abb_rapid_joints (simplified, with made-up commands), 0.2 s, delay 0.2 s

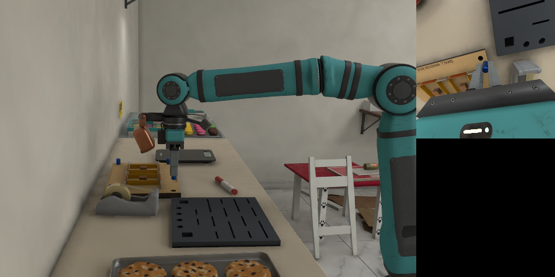R joints 34 4 93 0 82 -14, 592 -357 79, 0 0 -100, 33 94 0, 12. Base. Camera 999 682 404, -43 -88 -20, -90 43 3
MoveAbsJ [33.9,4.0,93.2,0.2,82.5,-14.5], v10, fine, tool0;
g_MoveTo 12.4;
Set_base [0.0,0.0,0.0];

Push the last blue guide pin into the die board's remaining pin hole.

MoveAbsJ [35.1,4.5,94.4,-0.1,80.8,-15.6], v30, fine, tool0;
g_MoveTo 0.4;
Set_base [-0.1,0.2,0.0];
